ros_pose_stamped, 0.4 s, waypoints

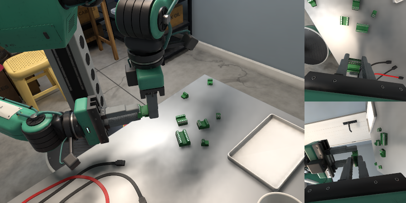R 549 424 114, -19 98 1, -1 1 -100, 14. L 540 466 118, 0 -3 -100, 99 15 0, 30. Camera 939 515 473, -76 -9 -64, -2 99 -12
right_pose: {position: {x: 0.5492, y: 0.4244, z: 0.1139}, orientation: {x: -0.701, y: -0.065, z: 0.068, w: 0.707}}
right_gripper: {position: 0.0139}
left_pose: {position: {x: 0.5405, y: 0.4661, z: 0.1182}, orientation: {x: 0.652, y: 0.758, z: -0.011, w: 0.012}}
left_gripper: {position: 0.0300}

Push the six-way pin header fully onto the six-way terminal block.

right_pose: {position: {x: 0.5495, y: 0.4225, z: 0.1135}, orientation: {x: -0.702, y: -0.064, z: 0.068, w: 0.706}}
right_gripper: {position: 0.0289}
left_pose: {position: {x: 0.5447, y: 0.4663, z: 0.1180}, orientation: {x: 0.684, y: 0.729, z: -0.012, w: 0.011}}
left_gripper: {position: 0.0000}
